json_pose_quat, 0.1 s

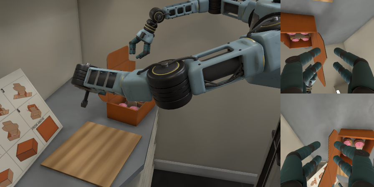R 631 -229 1104, 39 21 -90, -92 16 -36, 28, tips 19 -22 131, 19 22 131, -19 22 131, -19 -22 131. L 653 137 1065, 33 -77 -54, 94 27 20, 27, tips 19 22 131, 19 -22 131, -19 -21 131, -19 22 131. Base. Camera 176 860 1463, 32 -83 -45, -93 -38 3
{"right": {"position": [0.631, -0.229, 1.104], "rotation": [0.223, -0.645, 0.729, -0.051], "gripper": 0.028, "thumb": [0.019, -0.022, 0.131], "index": [0.019, 0.022, 0.131], "middle": [-0.019, 0.022, 0.131], "ring": [-0.019, -0.022, 0.131]}, "left": {"position": [0.653, 0.137, 1.065], "rotation": [0.431, 0.567, 0.669, -0.213], "gripper": 0.027, "thumb": [0.019, 0.022, 0.131], "index": [0.019, -0.022, 0.131], "middle": [-0.019, -0.021, 0.131], "ring": [-0.019, 0.022, 0.131]}, "base": [0.000, 0.000, 0.000]}

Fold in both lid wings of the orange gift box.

{"right": {"position": [0.635, -0.223, 1.077], "rotation": [0.218, -0.646, 0.730, -0.050]}, "left": {"position": [0.655, 0.114, 1.049], "gripper": 0.028, "middle": [-0.019, -0.022, 0.131]}}
